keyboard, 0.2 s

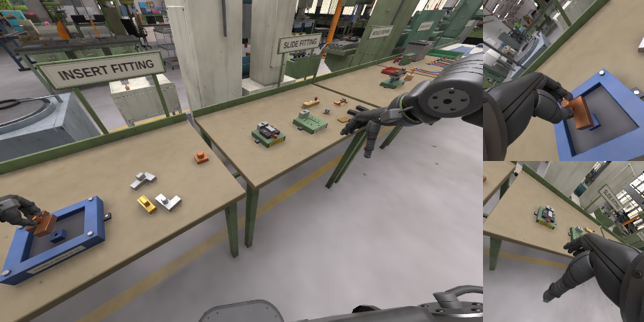R 308 266 348, 0 100 0, -12 0 99, 81, tips 13 -10 103, 18 89 104, 3 90 105, -11 90 102, -24 88 86. L -546 403 197, 0 100 2, 61 2 -79, 10, tips 13 -27 104, 20 -50 105, 5 -49 105, -9 -36 47, -18 -35 43. Base. Camera 506, 0 70 72, 100 0 0

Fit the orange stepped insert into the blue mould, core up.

L> a14 f11 s8 q3 x10
